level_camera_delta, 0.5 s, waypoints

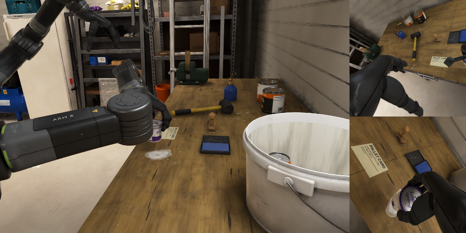R -93 362 853, -13 99 -3, 95 14 29, 53, tips 16 15 124, 22 82 126, 4 84 126, -13 77 122, -28 79 109. L -273 86 989, 0 100 0, -82 0 -58, 96, tips 15 12 123, 21 -106 124, 4 -106 125, -13 -107 122, -28 -104 102. Camera 469, -1 36 93, 100 4 0

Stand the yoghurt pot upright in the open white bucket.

R613407379500508500486t501519497i499488499m500490499r501496499l500500500 L500500500500500500500
